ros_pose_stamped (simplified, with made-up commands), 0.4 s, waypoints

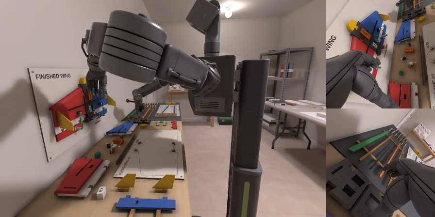R 646 -391 89, 3 -4 -100, 36 -93 4, 81, tips 13 -17 99, 18 96 100, 3 97 101, -11 97 98, -24 95 81. L 442 252 342, 0 0 -100, -79 61 0, 81, tips 13 10 103, 18 -89 104, 3 -90 105, -11 -90 102, -24 -88 86. Base. Camera 12 749 426, 33 -92 -23, -94 -33 -3
right_pose: {position: {x: 0.6465, y: -0.3908, z: 0.0894}, orientation: {x: 0.983, y: 0.183, z: 0.012, w: 0.020}}
right_gripper: {position: 0.0806}
right_thumb: {thumb_x: 0.0130, thumb_y: -0.0172, thumb_z: 0.0993}
right_index: {index_x: 0.0176, index_y: 0.0962, index_z: 0.1004}
right_middle: {middle_x: 0.0032, middle_y: 0.0966, middle_z: 0.1013}
right_ring: {ring_x: -0.0106, ring_y: 0.0970, ring_z: 0.0980}
right_little: {little_x: -0.0238, little_y: 0.0946, little_z: 0.0808}
left_pose: {position: {x: 0.4419, y: 0.2519, z: 0.3418}, orientation: {x: -0.443, y: 0.897, z: 0.000, w: 0.000}}
left_gripper: {position: 0.0806}
left_thumb: {thumb_x: 0.0126, thumb_y: 0.0103, thumb_z: 0.1033}
left_index: {index_x: 0.0177, index_y: -0.0891, index_z: 0.1042}
left_middle: {middle_x: 0.0033, middle_y: -0.0896, middle_z: 0.1052}
left_ring: {ring_x: -0.0105, ring_y: -0.0901, ring_z: 0.1021}
left_little: {little_x: -0.0237, little_y: -0.0879, little_z: 0.0857}
base: {forward: 0.0000, left: 0.0000, turn_left: 0.000}

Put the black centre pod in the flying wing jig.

right_pose: {position: {x: 0.6531, y: -0.3978, z: 0.0200}, orientation: {x: 0.992, y: 0.128, z: 0.002, w: 0.000}}
right_thumb: {thumb_x: 0.0124, thumb_y: -0.0173, thumb_z: 0.0998}
right_index: {index_x: 0.0176, index_y: 0.0966, index_z: 0.0998}
right_middle: {middle_x: 0.0033, middle_y: 0.0968, middle_z: 0.1013}
right_ring: {ring_x: -0.0106, ring_y: 0.0968, ring_z: 0.0981}
right_little: {little_x: -0.0237, little_y: 0.0940, little_z: 0.0808}
left_pose: {position: {x: 0.4418, y: 0.2520, z: 0.3417}, orientation: {x: -0.443, y: 0.897, z: 0.000, w: 0.000}}
base: {forward: -0.0002, left: 0.0001, turn_left: 0.000}
